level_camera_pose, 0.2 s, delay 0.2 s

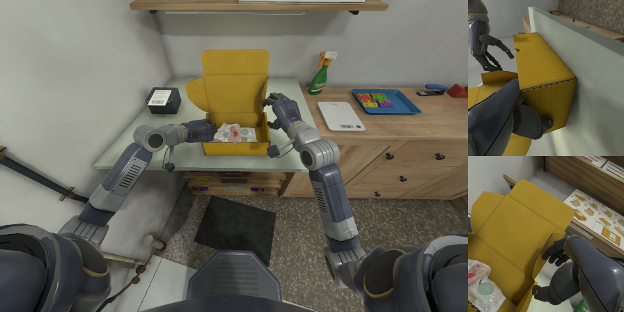R 118 369 462, -25 64 72, -21 -77 61, 51, tips 15 14 124, 21 79 126, 4 80 125, -13 81 122, -27 79 112. L -106 461 468, 6 57 82, -100 3 6, 3, tips 12 -36 124, 22 -54 125, 4 -55 125, -13 -54 122, -28 -52 109. Base. Camera 506, 0 80 60, 100 0 0
R530592366475564572479423561051t500500500i500500500m500500500r500500500l500500500 L474615367506557582400503506003t500500500i500500500m500500500r500500500l500500500 B500500500

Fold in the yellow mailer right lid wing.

R520593374483564575485424563052i501503500l499504498 L474619367506557582400502507000t507467484i498518492m501509496r501507497
